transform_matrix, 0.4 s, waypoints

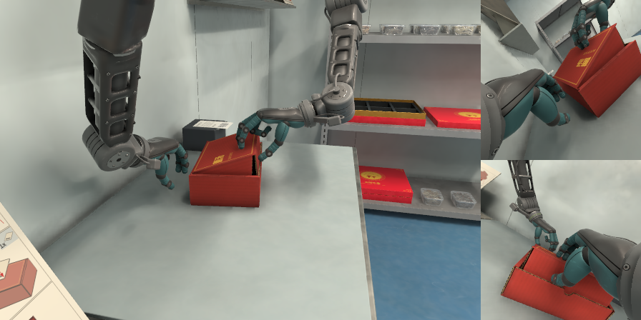R 113 15 968, 51 20 -84, 84 10 54, 40, tips 15 20 125, 24 74 125, 7 77 126, -10 42 61. L 279 88 913, -7 -43 -90, 15 89 -44, 36, tips 15 -22 124, 24 -72 125, 6 -72 125, -10 -40 66. Base. Camera -63 823 1254, 23 -91 -35, -97 -25 0
right matrix: -0.194 0.837 0.511 0.113 0.974 0.104 0.199 0.015 0.114 0.536 -0.836 0.968; gripper: 0.040; thumb: 0.015 0.020 0.125; index: 0.024 0.074 0.125; middle: 0.007 0.077 0.126; ring: -0.010 0.042 0.061
left matrix: -0.986 0.149 -0.072 0.279 0.166 0.886 -0.434 0.088 0.000 -0.440 -0.898 0.913; gripper: 0.036; thumb: 0.015 -0.022 0.124; index: 0.024 -0.072 0.125; middle: 0.006 -0.072 0.125; ring: -0.010 -0.040 0.066
base: 0.000 0.000 0.000

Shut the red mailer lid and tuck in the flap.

right matrix: -0.133 0.989 0.065 0.108 0.983 0.123 0.139 0.014 0.129 0.083 -0.988 0.961; gripper: 0.049; thumb: 0.015 0.015 0.124; index: 0.023 0.078 0.125; middle: 0.007 0.081 0.125; ring: -0.010 0.041 0.065
left matrix: -0.986 0.149 -0.072 0.280 0.165 0.886 -0.433 0.088 -0.001 -0.439 -0.898 0.913; thumb: 0.015 -0.022 0.125; ring: -0.010 -0.040 0.065
